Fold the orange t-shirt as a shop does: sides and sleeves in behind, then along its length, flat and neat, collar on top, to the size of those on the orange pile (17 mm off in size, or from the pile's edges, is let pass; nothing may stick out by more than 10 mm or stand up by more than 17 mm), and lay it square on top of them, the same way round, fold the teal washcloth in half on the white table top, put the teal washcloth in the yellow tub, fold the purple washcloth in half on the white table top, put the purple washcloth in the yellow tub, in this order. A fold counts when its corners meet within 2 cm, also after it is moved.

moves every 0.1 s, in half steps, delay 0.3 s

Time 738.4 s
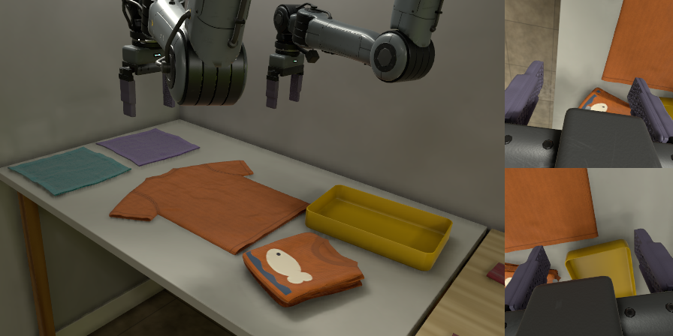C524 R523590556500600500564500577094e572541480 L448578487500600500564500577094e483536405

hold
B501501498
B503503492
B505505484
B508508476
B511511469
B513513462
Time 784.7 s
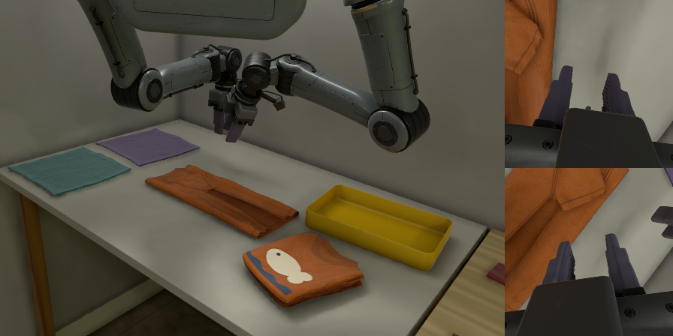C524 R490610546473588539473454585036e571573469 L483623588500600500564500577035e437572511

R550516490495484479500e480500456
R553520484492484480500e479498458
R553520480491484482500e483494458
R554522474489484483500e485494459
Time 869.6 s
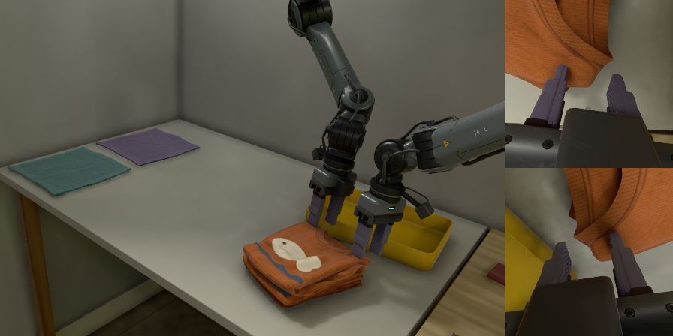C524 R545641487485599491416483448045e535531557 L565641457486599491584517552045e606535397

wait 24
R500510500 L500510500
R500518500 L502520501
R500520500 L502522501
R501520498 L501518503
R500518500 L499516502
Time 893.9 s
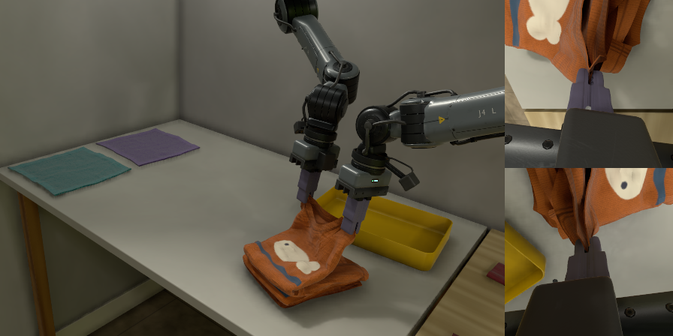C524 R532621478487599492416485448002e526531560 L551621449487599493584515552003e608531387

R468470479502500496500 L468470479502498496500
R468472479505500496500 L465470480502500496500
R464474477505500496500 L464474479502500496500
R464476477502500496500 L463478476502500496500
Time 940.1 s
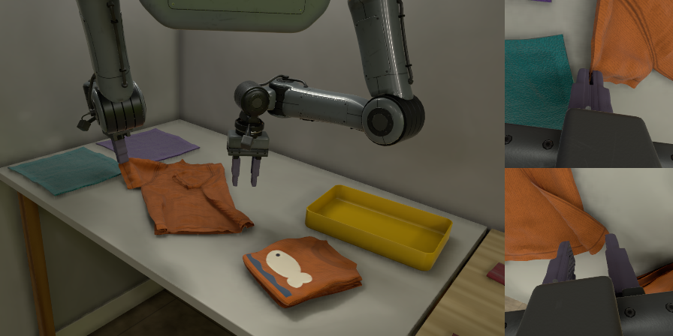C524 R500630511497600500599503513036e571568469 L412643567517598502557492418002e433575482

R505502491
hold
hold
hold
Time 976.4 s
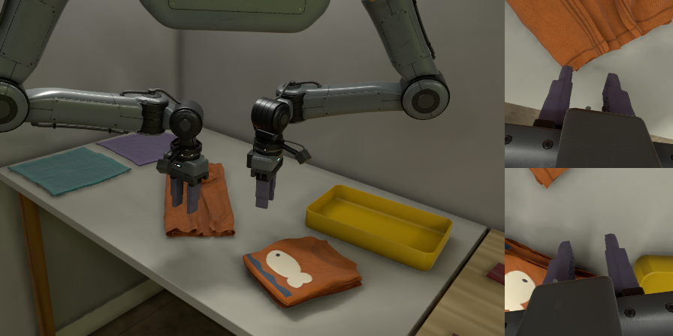C524 R512635498501600501533499594035e592563497 L465637491498600503580503441036e386566454

R470512493504480500500 L490504497504532502500
R467512494503480499500 L489506499504532502500
R468512493504480497500 L495508497502534501500
R469512491505480498500 L492508498503534504500
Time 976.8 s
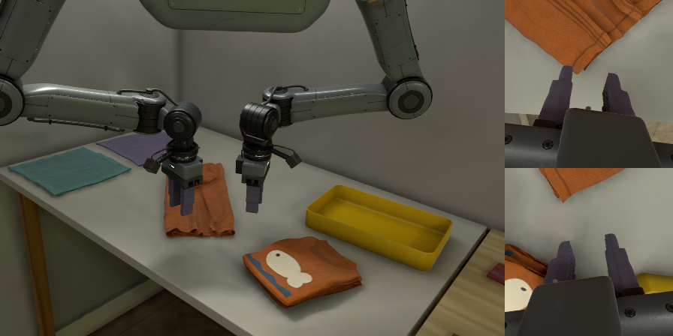C524 R504638497501600506517494598035e583566509 L463638490497600507560507420036e381564462

R470512493504480500500 L491510495503532504500
R471510494504480500500 L491512500502532501500
R474510494503482499500 L494512499502530501500e494488560
R478508495502486501500 L495512497501526503500
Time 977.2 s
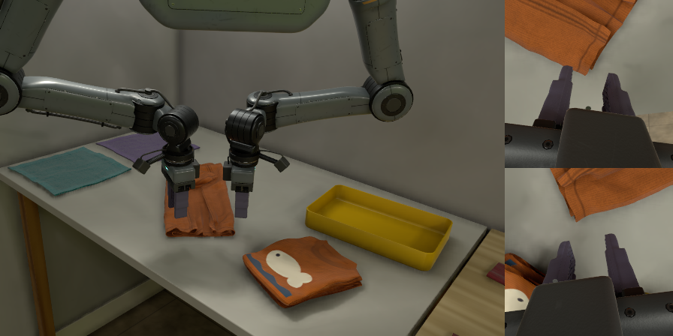C524 R498640495501600509503491600035e576569512 L461639490497600509540509409036e379563470

R486506497502492501500 L496510498501520503500
R492502498500496500500 L496506498502514501500
R497502496500498500500 L498504499
hold
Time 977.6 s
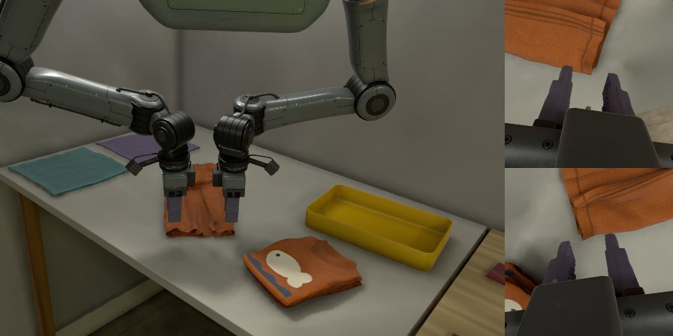C524 R492643494499599511490489599035e569570517 L459642490498599511519511402036e377561483

hold
hold
R498502499 L500502500
R500506500e488500510 L500506500
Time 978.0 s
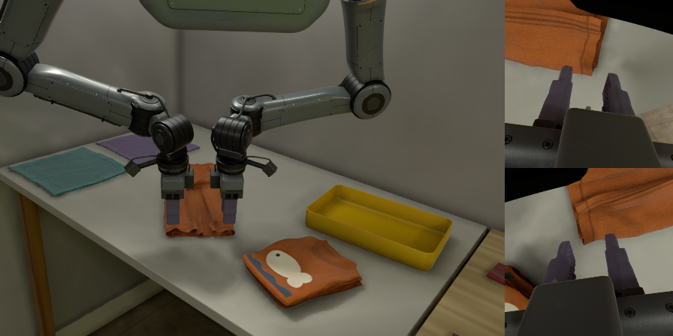C524 R491643494499599512488488598035e567570518 L459643490498599512513512402036e377560487

R500512500e485496521 L500514500
R499518502e484494528 L499520502
R502526501e481492533 L501524503
R502528501e481490533 L501528503
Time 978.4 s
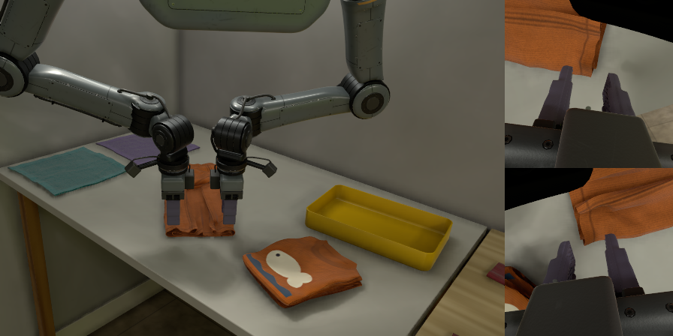C524 R491644494499599512488488599035e566570520 L459644489498599512513512402036e378560488

R500528500e480490530 L501528503
R500528500e479492528 L501528503
R502528501 L499526502
R500522500 L500520500
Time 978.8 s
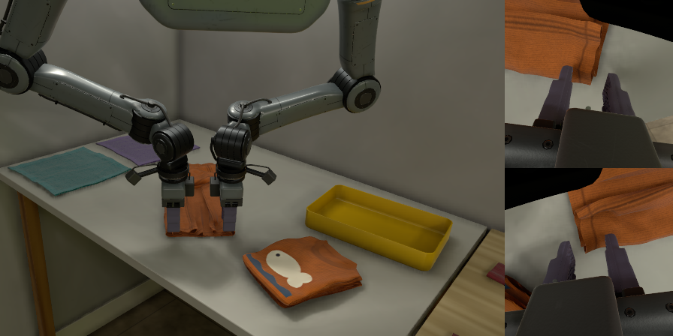C524 R491649494499599512488488598035e562569527 L459649490498599512513512402036e379559492

R500514500 L502514501
R503508499 L500510500
hold
R502506501
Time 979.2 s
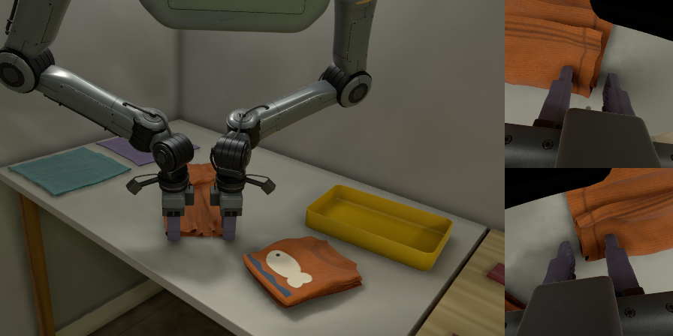C524 R491655494499599512488488598035e558567532 L459654490498599512513512402036e382560496

L500504500500500500500
hold
hold
hold
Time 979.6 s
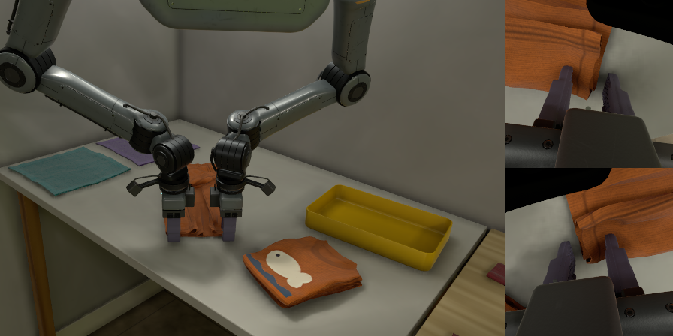C524 R491655494499599512488488599035e558567532 L459655490498599512513512402035e382560496

hold
R502504501503500499496 L499504502502500501495
R500504504 L499504506
R500502509504500500491 L498502508504500500490
R501502512506500501500 L499502511506500501500
R500500513506500501493 L497502514506500501488
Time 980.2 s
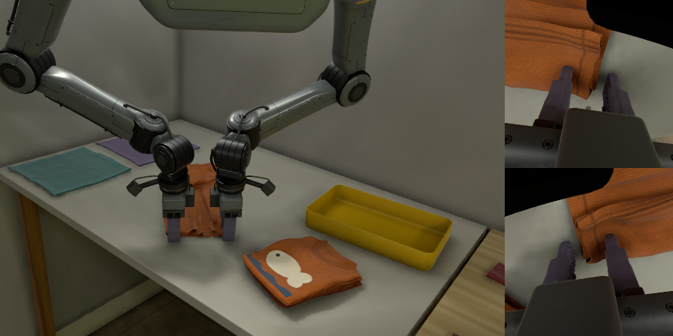C524 R491655494499599512488488598035e558567532 L459655490498599512512512401036e382560495

R500502513507500499500 L498502513506500501500
R499502506504500500495 L499502511506500501494
R499502506504500500500 L500502509506500501500
R498502508506500501495 L500502509506500501495
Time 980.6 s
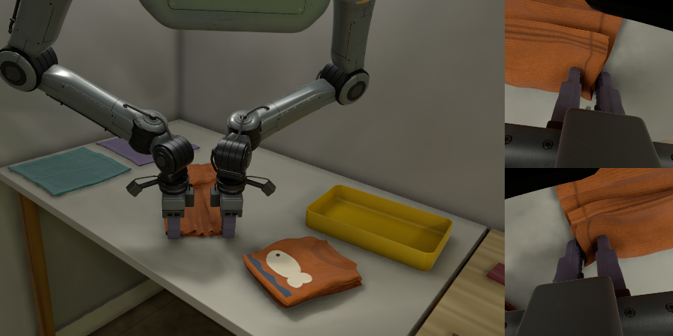C524 R491655496498599515488484598020e557566533 L459655492498599515512515402020e382559498

R497502510506500501500 L499502511504498500500
R498502508504500500496 L499502506504498500496
R501502507504500500500 L500502504504500500500
R501502503504500500500 L499504502504500500500
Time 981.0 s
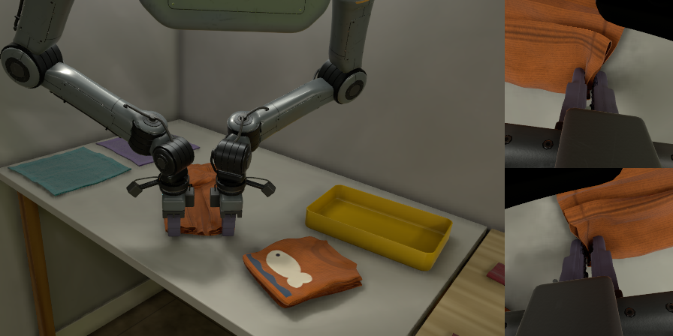C524 R491655497498598520487480597010e555566535 L459655494498598519513519403010e384558502

L497504501502500501500
R502504501
hold
R502504501 L499506502
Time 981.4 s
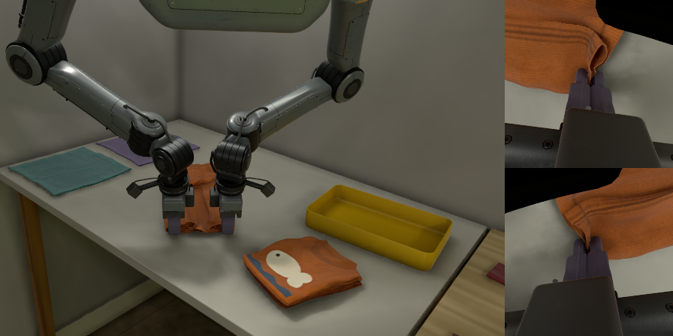C524 R491655498498597522487478597005e554566535 L459655494498597522513522403005e385557504

hold
L500504500
hold
hold
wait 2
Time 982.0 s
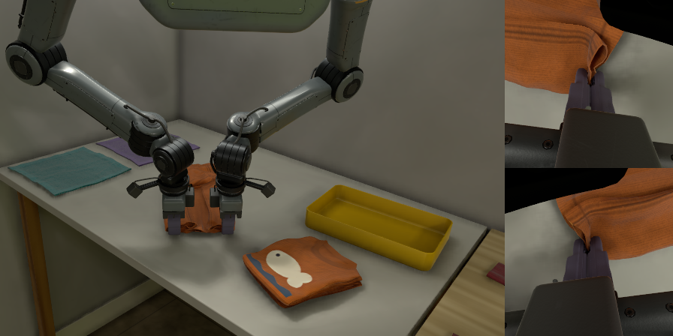C524 R491655498498597522487477597005e554566535 L459655494497598522513522403005e385558504

hold
hold
hold
hold
L499506502
hold
L500504500
hold
hold
hold
hold
hold
L499506502
hold
L499504502
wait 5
L498506499
hold
hold
L498504499
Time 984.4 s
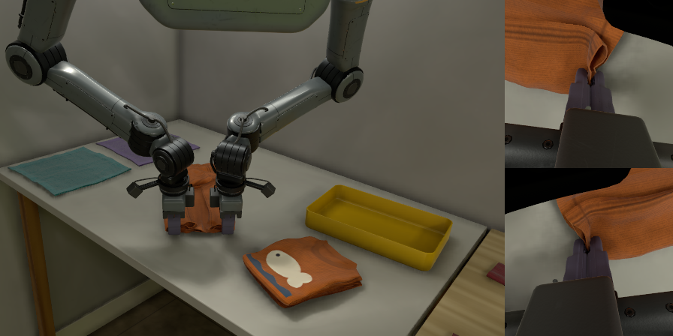C524 R491655498498597523487477597005e554566535 L459655494497598522513522403005e385558504

hold
hold
hold
L500506500
hold
hold
L500504500
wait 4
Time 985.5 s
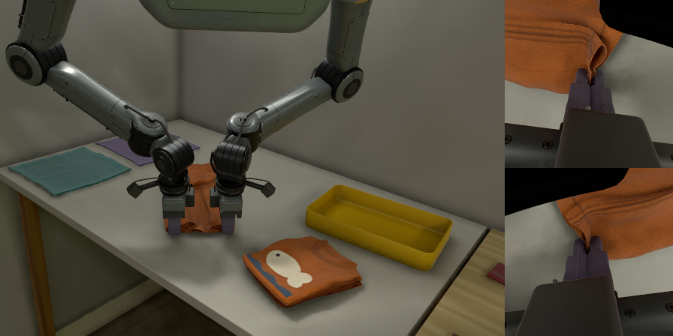C524 R491655498498597522487477597005e554566535 L459655494497597522513522403005e385558504

hold
hold
L498506499
hold
hold
L498504499
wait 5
L500506500e491506478
Le483510458
Le483512451
Le484512452
Le489512452
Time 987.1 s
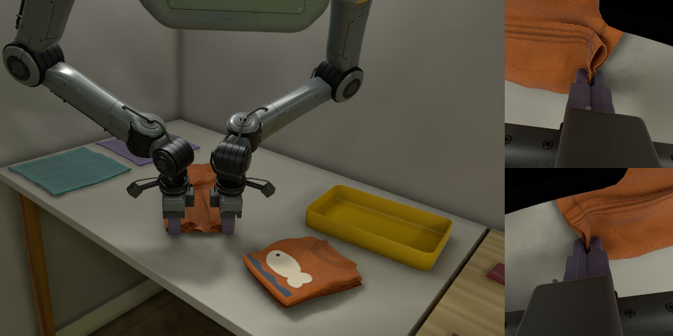C524 R491655498498597522487477597005e554566535 L459655494497598522513522403005e384558502

Le492512449
Le495512448
Re510502494
Re525504486 Le500504487
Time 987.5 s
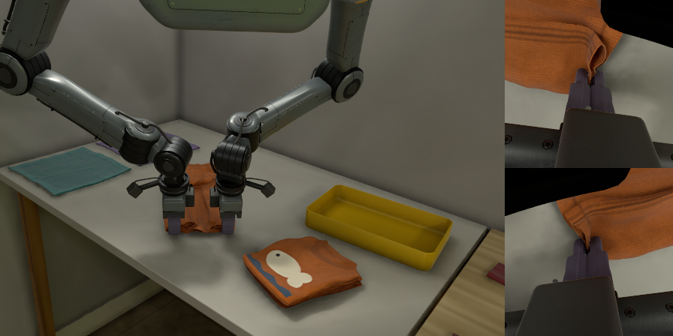C524 R491655498498597522487477597005e554566535 L459655494497598522513522403005e381560492

R502504501e530504481
Re527504482
Re524504483
Re522504484
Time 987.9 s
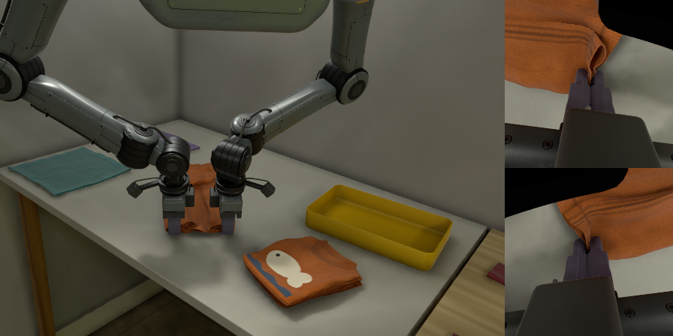C524 R491655498498597522487477597005e557566534 L459655494497598522513522403005e380562486

Re520504483
L499504502
R501502503e510502489 L498502504
R501498507e512500490 L497498505
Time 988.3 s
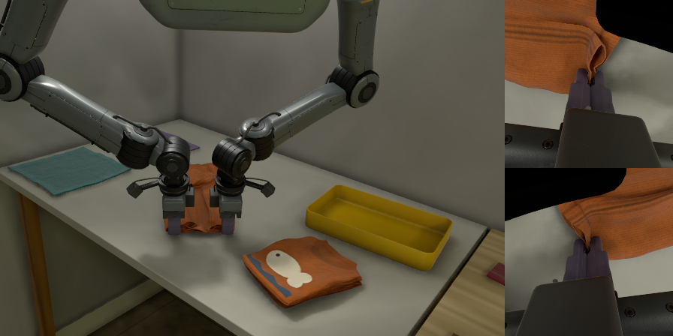C524 R491655498498597522487478597005e562567530 L459655494497598522513522403005e380562485

R501492512498500499500e513498496 L498492508
R498484517e516496495 L497484514498500499500
R496476521497500501500e522496491 L496476521497500501500
R496470521 L498470521497500501500
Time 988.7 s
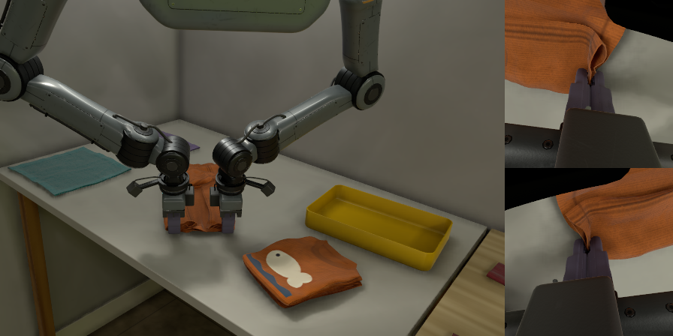C524 R491654499498598522487478597005e566567527 L459654495497598522513522403005e379561485

R497464528496500500500 L500464527496500498500
R494458533 L496458534496500498500
R494454538496500498500 L494454538496500500500
R494454542496500500500 L496452543496500500500
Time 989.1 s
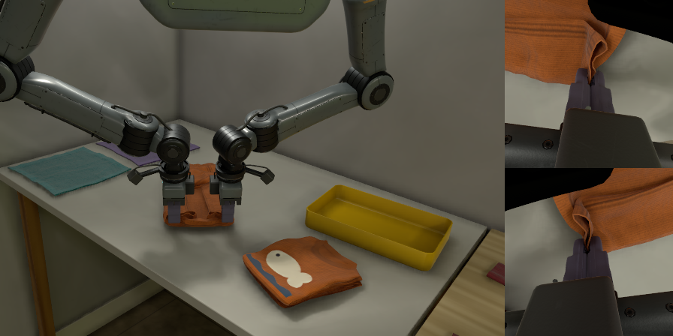C524 R490648504498598519487481597005e572567524 L458648501498598520513520403005e376560479

R496456543496500500500 L495454545496500500500
R495456545496500498500 L496456547496500500500
R492454547496500500500 L493454548
R492454547 L492454547497500501500
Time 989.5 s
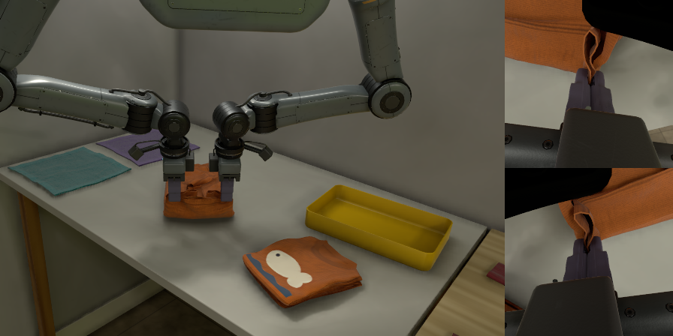C524 R489638513498599516487484598005e578568510 L457637509498599516512516402005e380563461

R493452548498502499500 L491452549496500500500
R495452549496502498500 L493452548496498500500
R494452546496500500500 L494452546497498501500
R492454547496500500500 L493452548496500500500
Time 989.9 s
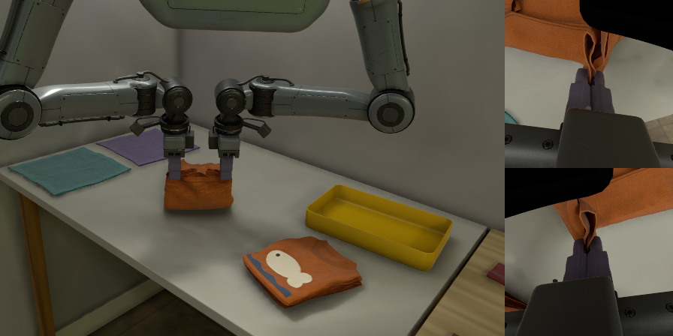C524 R487627523498599512487488598005e574571492 L456627519499599512512512401005e399569444

R492456547494500499500e439512474 L493454548494500499500
R494458546492500498500e439510487 L494460546493498501500
R492464546494500499500e436508494 L494464546493498501500
R492472546494500499500 L494472546493500501500
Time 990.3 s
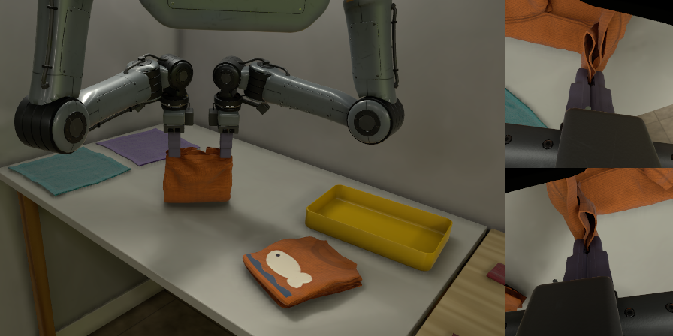C524 R486618532499600508487492599005e565573482 L455618528499600508512508401005e415572443

R494484542492500498500 L495484545491500500500
R493496544492500498500 L495496545492500498500
R494510546492500498500 L495508545492500498500
R493522544492500498500 L493520544493500501500
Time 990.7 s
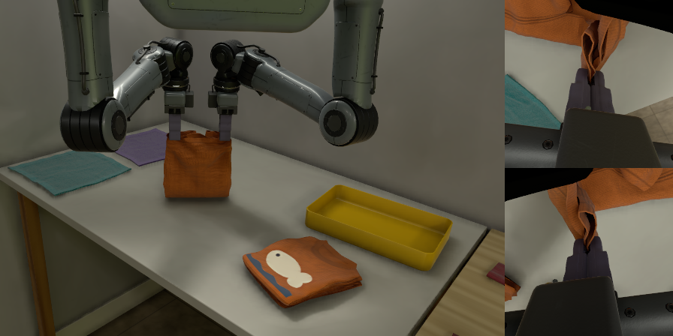C524 R485611542499600502487498599005e550575480 L453611538499600502512502401005e430575451

R493530544494500499500 L493528544493500501500
R495534545494500499500 L493534544492500498500
R495536545492502498500 L495538545492500498500
R495538545492502498500 L493538544494500499500
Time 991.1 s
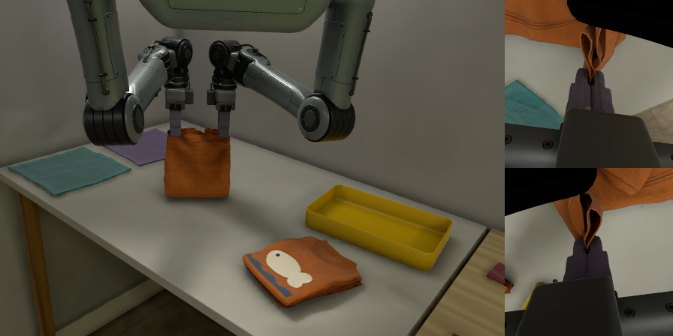C524 R484615553500600495487505599005e538576486 L452615549500600495513495401005e436576465

R493540544494500499500 L493540544494500499500
R493542544494500499500 L493542544492500498500
R495542545492500498500 L495540545492500498500
R493540544491500500500 L495540545493500501500
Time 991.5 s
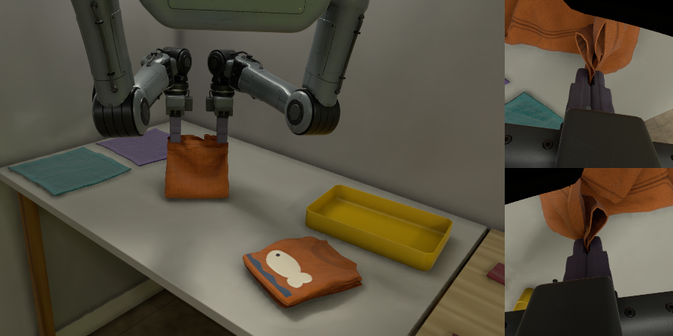C524 R482624563502599489488512599005e532576495 L451624559501599489512489401005e436575477

R493542544493500501500 L493542544493500501500
R495542545494500499500 L492542543492500498500
R496540543494500499500 L493542544492500498500
R494538542494500499500 L496540543494500499500
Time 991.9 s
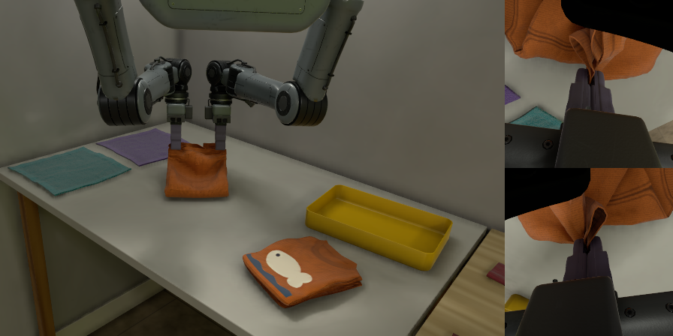C524 R481633573502598482488518598005e527574506 L449633568501598482512482402005e435573490

R494538538494500499500 L496536538496500500500
R496534534494500499500 L494532533496500500500
R497528528496500500500 L495528527496498498500
R497522523496500500500 L497522523496498498500
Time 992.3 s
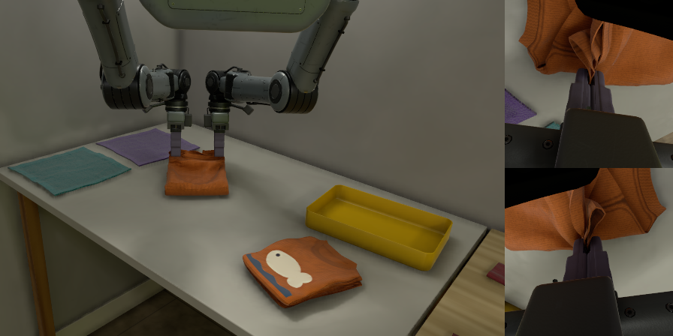C524 R480642582503597476488524596005e524570519 L448642578502597477512476404005e433568504

R497518519 L497518519
R498514517498500499500 L499514515498500499500
R500508509 L498510508
R500504504 L500506504
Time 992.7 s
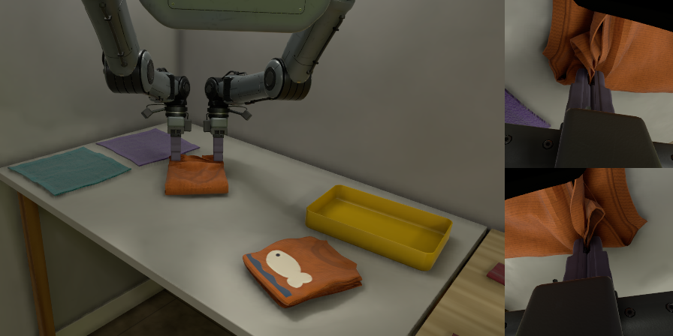C524 R479647586504596473488527595005e522567527 L447647582503596474513473404005e432564512

L499502502
hold
hold
hold
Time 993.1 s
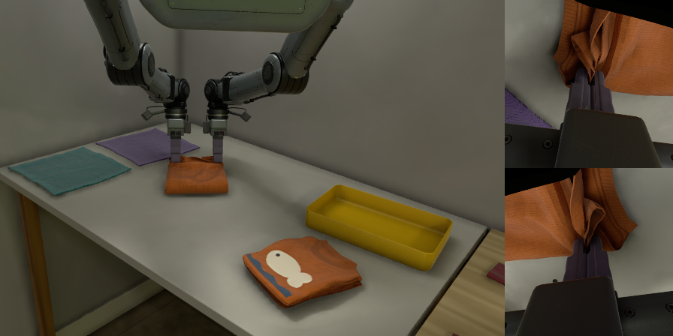C524 R479649588504596472488528595005e521564532 L447649584503596473513473405005e432561518

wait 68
R499500502500500500508 L501500503497500501508
R499500506500500500520 L500500504500500500521
R498498513502500501500 L499496511
R497496514504500502532 L498496513504500502532
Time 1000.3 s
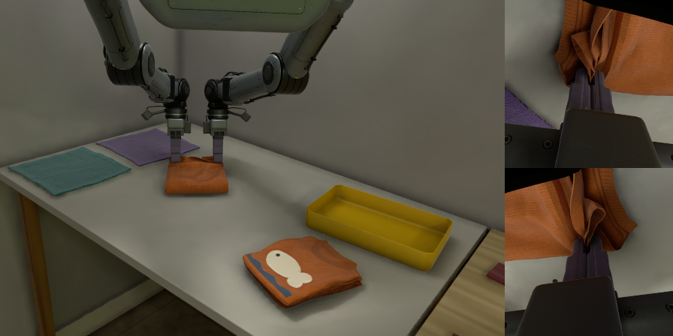C524 R479649588504596472488528595005e521564532 L447649584503596472513472405005e432560518

R499496515504500500500 L498494517504502500500
R498494517504500500514 L498494517504502500515
R497492519506500501500 L497492519506500501500
R497488519508500502504 L498490517508500502504
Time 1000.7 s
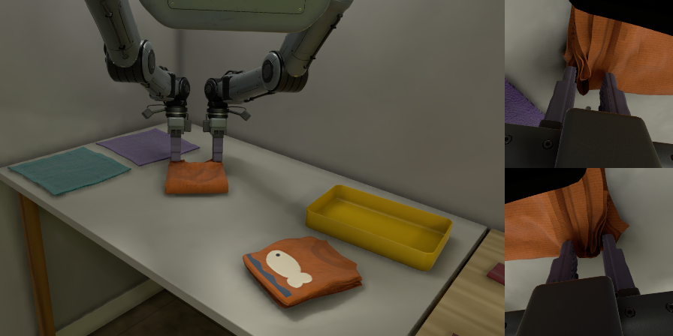C524 R479648591503597474488526596036e520563533 L447648587503597474513474404036e432559519

R499484515506500501500 L497486514506500501500
R499482511506500501500 L496482512506500501500
R501478507 L496478507
R503478499504500500500 L498478499504500500500
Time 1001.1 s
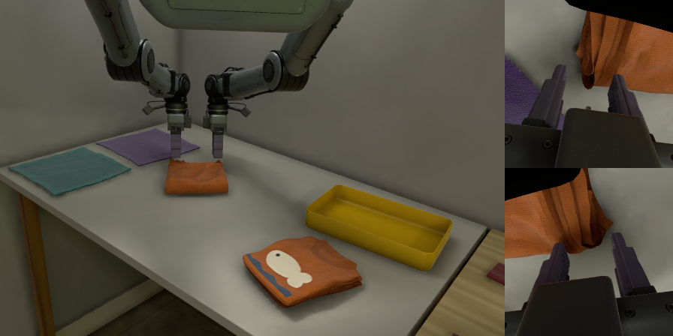C524 R478646595503598479488521597048e521563534 L447646591502598479512479403048e431559520

R502480496 L499480497
R501486494 L498486495
L499492497
hold
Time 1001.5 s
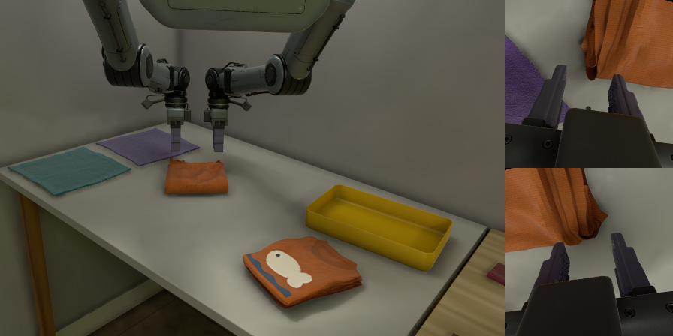C524 R479641596502598483488517598048e522565531 L446641592502599483512483402048e431561517

R500498500 L500500500
hold
hold
hold
